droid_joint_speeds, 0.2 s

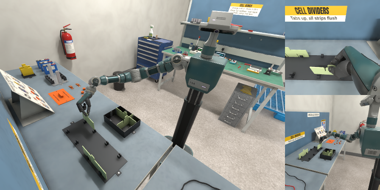R joints 34 53 -10 56 83 -56 3, 634 -493 122, 23 55 -81, 93 -37 1, 0, tips 14 40 124, 17 51 125, 6 44 66, -10 40 59, -21 40 53. Torso joints 766. Base. Camera 962 123 720, -70 -44 -56, -58 81 8

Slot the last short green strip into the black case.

[-0.56, 0.41, 0.03, 1.03, -0.48, 0.42, 1.53, 1.00, 0.000, 0.000, 0.000, 0.000, 0.000, 0.000, 0.000, 0.000, -0.014, 0.000, 0.000, 0.000, -0.002, 0.006, -0.010, -0.006, 0.000, 0.000, 0.00]
